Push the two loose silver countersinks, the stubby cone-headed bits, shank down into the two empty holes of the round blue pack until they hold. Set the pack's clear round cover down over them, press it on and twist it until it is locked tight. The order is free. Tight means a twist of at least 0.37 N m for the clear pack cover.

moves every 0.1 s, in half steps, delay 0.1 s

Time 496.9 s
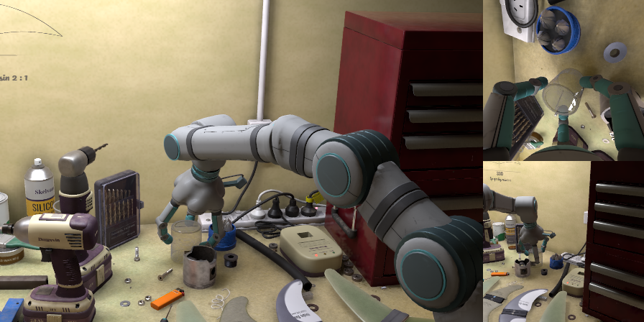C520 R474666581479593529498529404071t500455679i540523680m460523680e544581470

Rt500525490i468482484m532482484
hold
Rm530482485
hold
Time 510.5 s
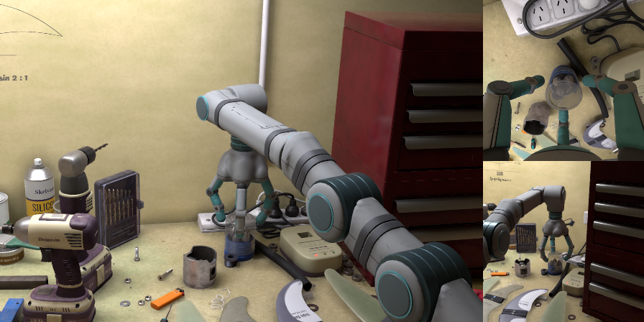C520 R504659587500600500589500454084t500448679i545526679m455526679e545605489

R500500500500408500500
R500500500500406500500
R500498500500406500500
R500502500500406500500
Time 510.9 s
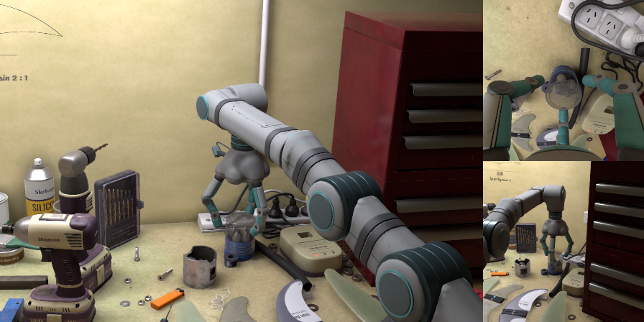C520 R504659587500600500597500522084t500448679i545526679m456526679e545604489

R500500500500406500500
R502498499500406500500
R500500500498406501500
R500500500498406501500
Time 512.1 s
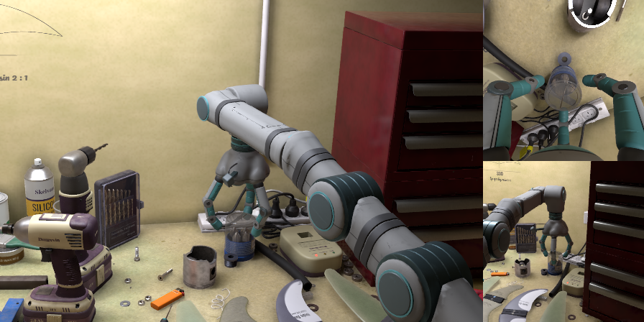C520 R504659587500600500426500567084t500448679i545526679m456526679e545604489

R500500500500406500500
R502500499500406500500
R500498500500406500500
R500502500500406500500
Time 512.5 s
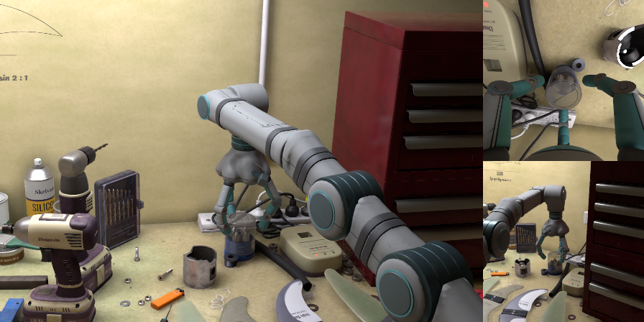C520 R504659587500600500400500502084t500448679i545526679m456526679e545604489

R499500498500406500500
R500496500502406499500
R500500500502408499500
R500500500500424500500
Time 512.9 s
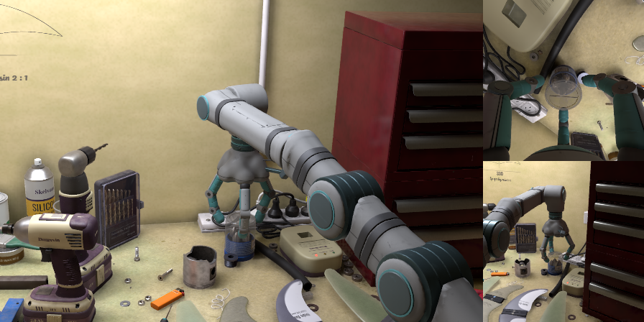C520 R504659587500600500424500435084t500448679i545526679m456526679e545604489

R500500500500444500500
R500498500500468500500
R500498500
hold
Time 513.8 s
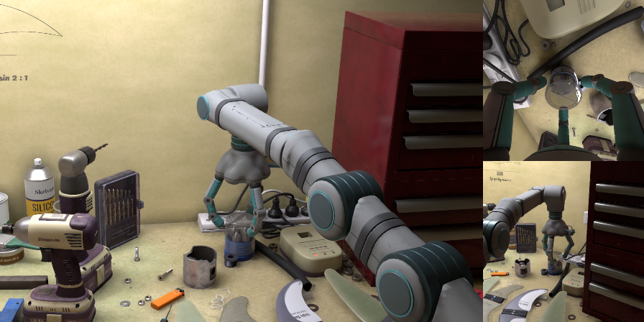C520 R504659587500600500452500412070t500456679i540523679m461523679e545604489

Rt500518492i477487489m522487489
Rt500529485i464479479m536479479
Rt500532485i462478478m538478478
Rt500532485i461478477m539478477
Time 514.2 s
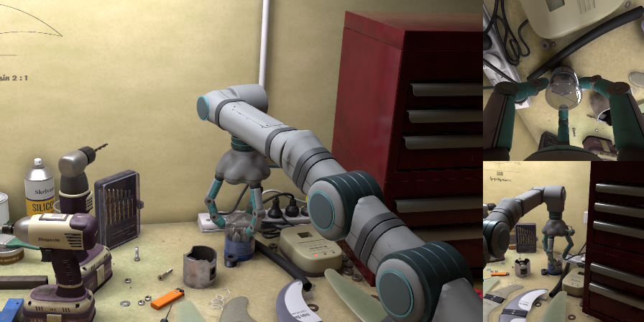C520 R504659587500600500452500413065t500458678i537521678m463521678e545604489

Ri461477477
hold
R500504500
R501518497497500499500
R502534495
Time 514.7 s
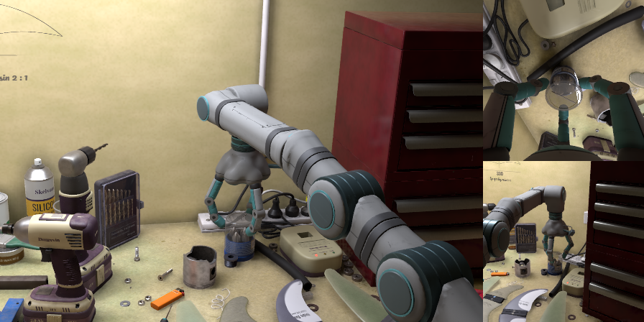C520 R504659587500600500452500413065t500459678i537522678m463521678e545603489

R502550495495500498500
R504566492
R503578490492500496500
R505586490490508495500
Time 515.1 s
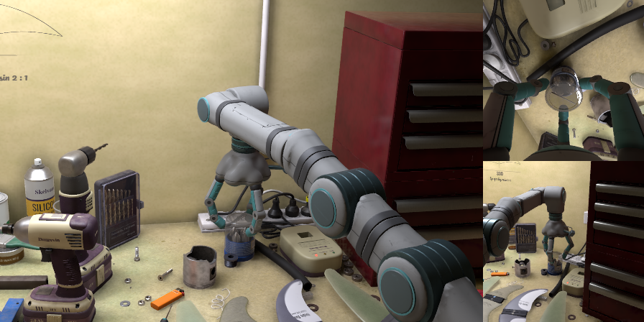C520 R505660587500600501452500412064t500459677i536522677m463521677e546602488

R505586490490526495500
R503586490492548495500
R503586490492574495500
R503586490492590495500
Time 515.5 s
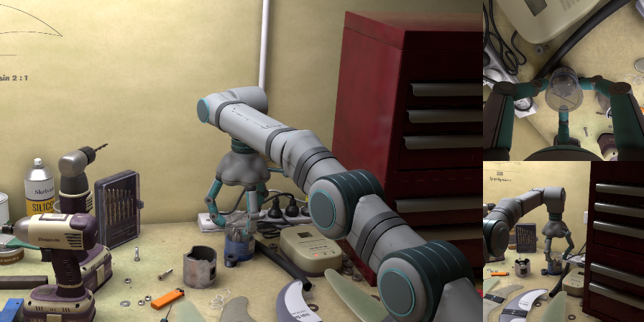C520 R505660587500600500430500428064t500459676i537522676m463522676e545603488

R503586490492596495500
R503586490492598495500
R503586490492598495500
R503586490492598495500
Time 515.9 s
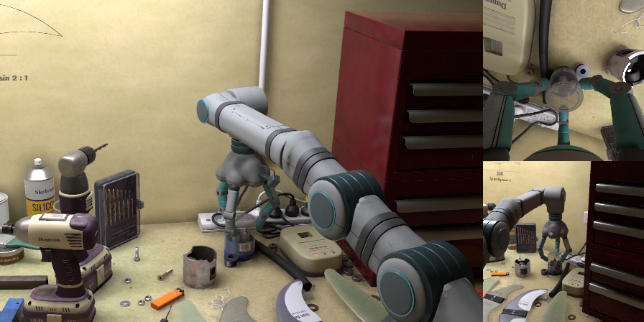C520 R505661587500600500400500493064t500460676i537522676m464522676e545603489

R503586490494598494500
R503586490494598494500
R504586492492598496500
R504586492492598496500
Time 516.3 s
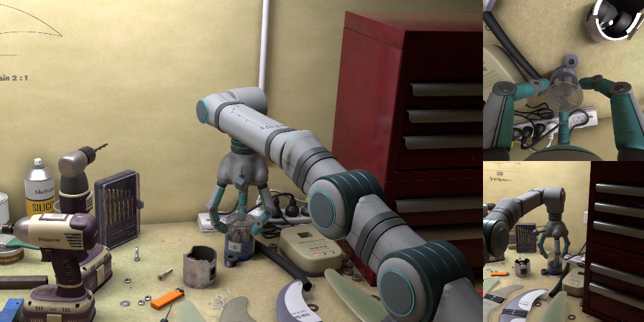C520 R505661586501600500421501562064t500460676i537522676m464522676e545603488

R502586493494600494500
R502586493494600494500
R504586492494598494500
R504586492494598494500
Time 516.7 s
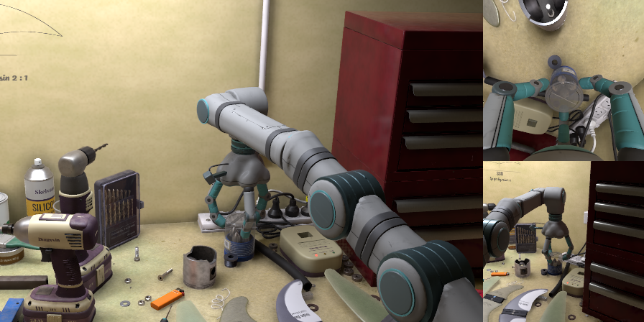C520 R505661586500600499484501599064t500459676i537521676m464522676e545603489

R504586494494598494500
R504586494494598494500
R504586494494598494500
R504586494493598492500
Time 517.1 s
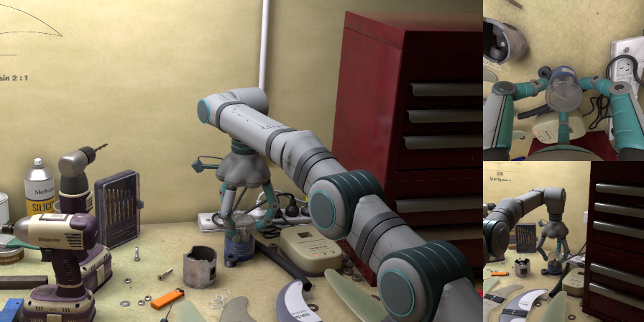C520 R504661586499600499555501584064t500459676i537521676m464521676e545603489

R506586494493598492500
R505586492495598491500
R505586492493592492500
R506586494493574492500
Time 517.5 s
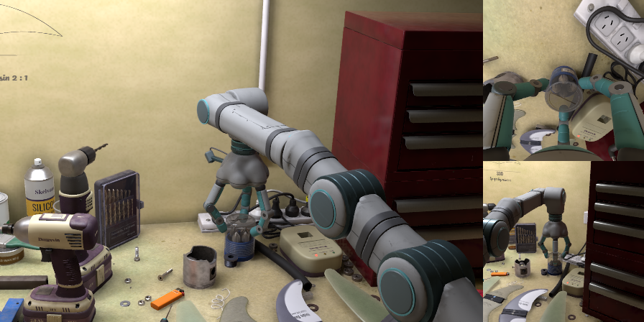C520 R504661586500600500597500526064t500459676i538520676m465522675e545603488

R506586494494554494500
R507584491492538495500i460479480m536477481
R507584491491526493500
R507584491491514493500
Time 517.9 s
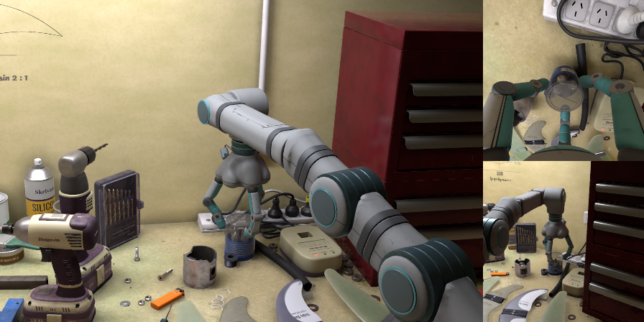C520 R504661587499600500600501490064t500459676i540519676m467524675e546602488

hold
R507584491490504495500
hold
hold
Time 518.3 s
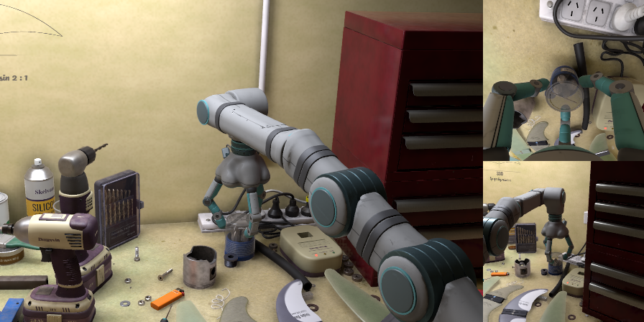C520 R504661587499600501599501488064t500460676i540519676m467524675e546602488

R507588489489510493500
R507590489489518493500
R507590489490526495500
R507590491490532495500
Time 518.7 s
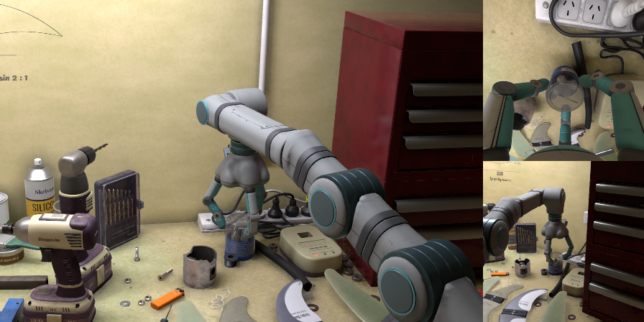C520 R504661587500600501598500481064t500460676i541519676m468525675e545602488

R509590490489530493500
R509590488489522493500
hold
R509590488488508496500
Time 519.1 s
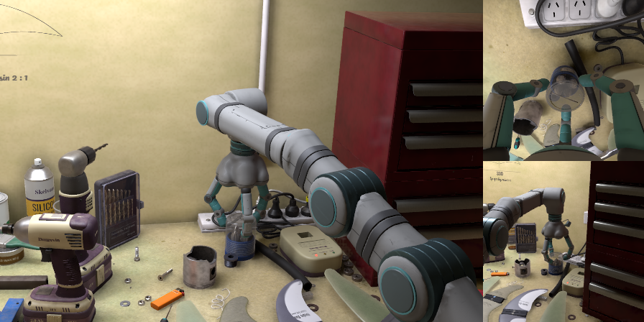C520 R504661587500600501594501465064t500460676i542518676m469525674e545602488

hold
hold
R499502503500500500500
hold
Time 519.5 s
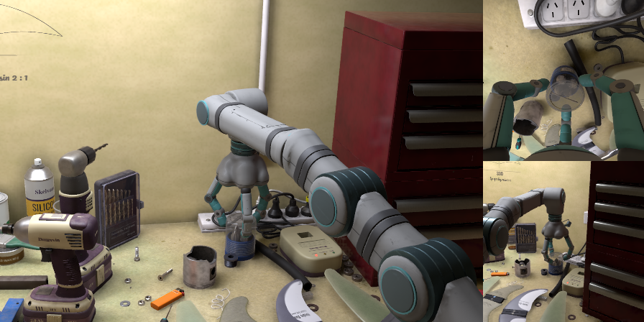C520 R504661587500600501593501464065t500460676i542518676m468525675e546602488

R500508500
Ri460478478m537477479
hold
Rt500524491i469483486m529483486
R502504499t500509498i488494497m510494497
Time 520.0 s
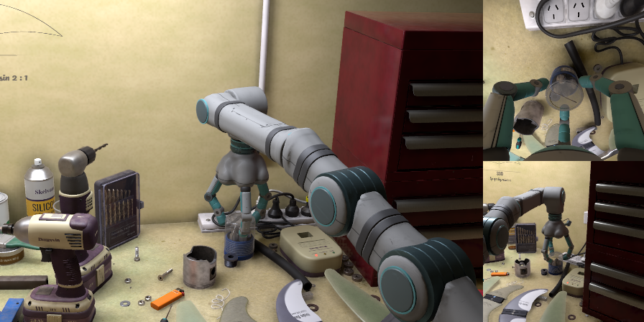C520 R504661587500600502593501464065t500459677i540520677m466523676e546601488

R502500499t500499500i500501500m499500500
Rt500497500i502502500m497501500
R500502500500498500500t500496499i503503500m496502500
R498506501503492503500m497502500
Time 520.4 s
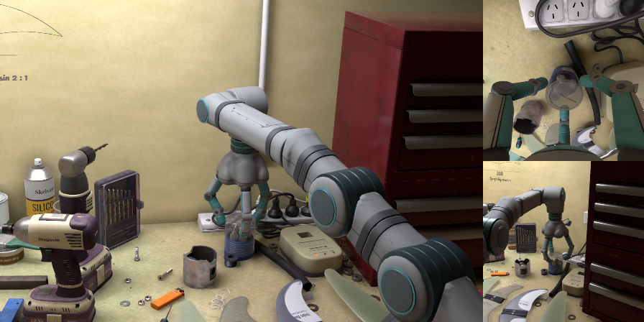C520 R504660587500600501593501464070t500456678i542521677m464524677e546602488

R499510503508484504500i502502500
R499510504515474505500t500497501i501501501m496501501
R499514503519466506500t500496502i501502501m496501502
R499514503522462507500m496501502
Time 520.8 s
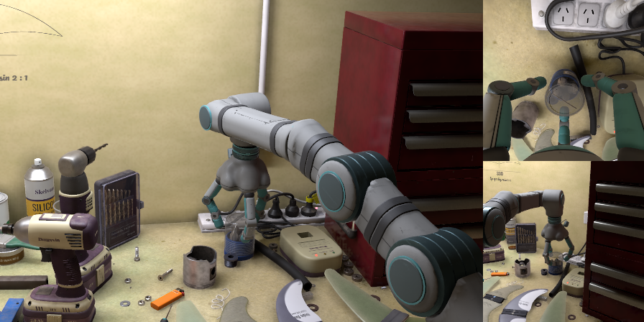C520 R504663588496600508598506479077t500452677i544523678m460525677e548594484

R497514503523462504500m497501501
R494510506524462502500
R491508510524462502500m499500500
R490506512524464502500
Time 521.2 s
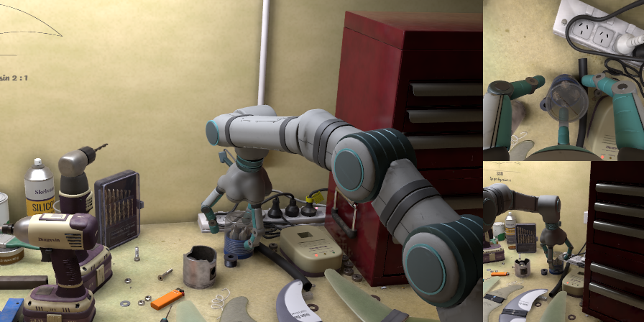C520 R502666590488597523599509510082t500449679i544524678m456526679e552582477

R486506514523468500500
R480504520515480499500m501500500
R477504525
R478504523
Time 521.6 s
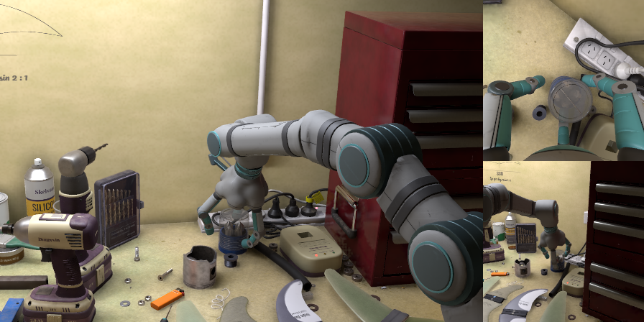C520 R498667594483593532595507530082t500449679i545525679m456526678e553579474

R483502517
R492492507
R500482500
R503460497
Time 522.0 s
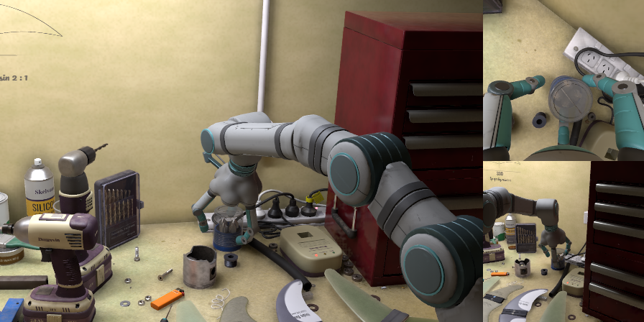C520 R496666596483593532595507530082t500449679i545525679m456526679e550583477

R503444497i499500500
R503428497
R505422492
R510422480i500501500m499500500
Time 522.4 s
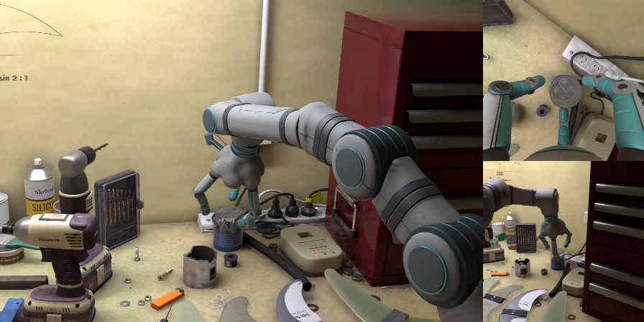C520 R496653596483593533595507530082t500449679i544525679m456526679e552580475

R514430469t500499500
R515438465
R516452467
R514470474
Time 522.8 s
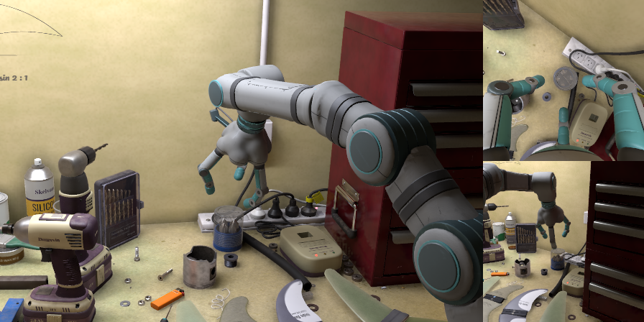C520 R499639589483593533595507530083t500449679i544526679m456526679e555572469

R508480482
R503492490
R501496497500500500500
hold
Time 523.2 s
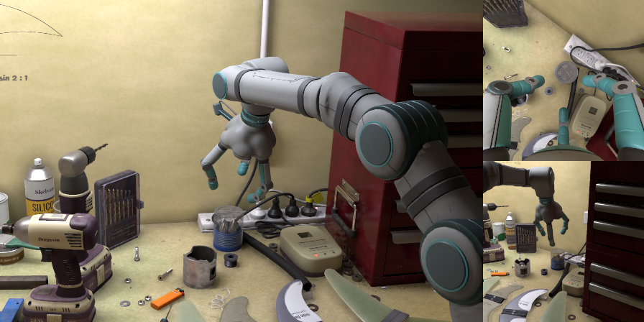C520 R501635586483593533595507530083t500449679i544526679m456526679e558567465

hold
hold
hold
hold
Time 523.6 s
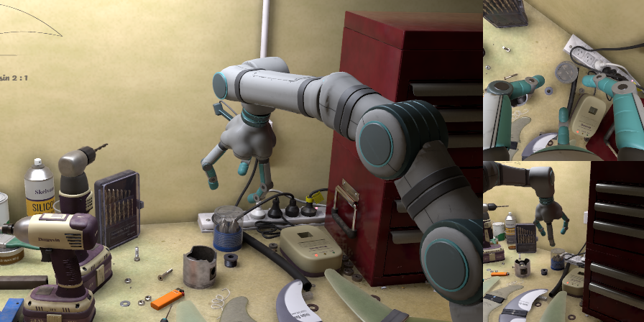C520 R501635586483593533595507530083t500449679i544526679m456526679e558567465

hold
hold
hold
hold
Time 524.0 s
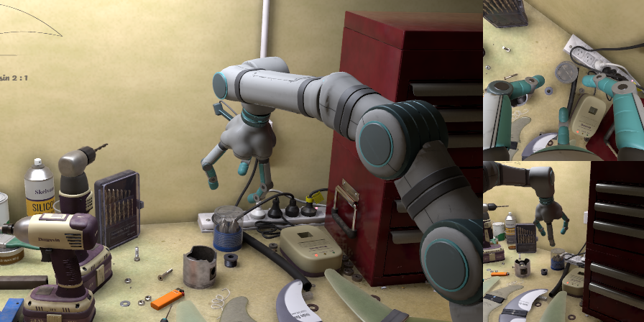C520 R501635586483593533595507530083t500449679i544526679m456526679e558567465

done
